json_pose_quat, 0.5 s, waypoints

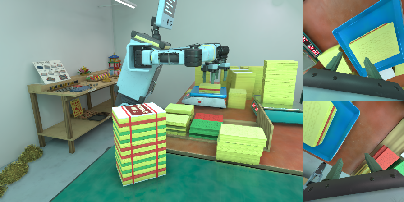R 477 -71 223, -1 -1 -100, 67 -75 0, 67. L 579 83 222, 1 1 -100, -67 75 0, 67. Base. Camera 381 -1465 464, -22 94 -27, 98 22 -2
{"right": {"position": [0.477, -0.071, 0.223], "rotation": [0.004, 0.934, 0.356, -0.006], "gripper": 0.067}, "left": {"position": [0.579, 0.083, 0.222], "rotation": [0.008, -0.356, 0.934, 0.002], "gripper": 0.067}, "base": [0.000, 0.000, 0.000]}

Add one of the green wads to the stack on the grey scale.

{"right": {"position": [0.521, -0.144, 0.208], "rotation": [0.007, 0.857, 0.515, -0.007], "gripper": 0.072}, "left": {"position": [0.557, 0.030, 0.206], "rotation": [0.008, -0.516, 0.856, 0.004], "gripper": 0.070}}
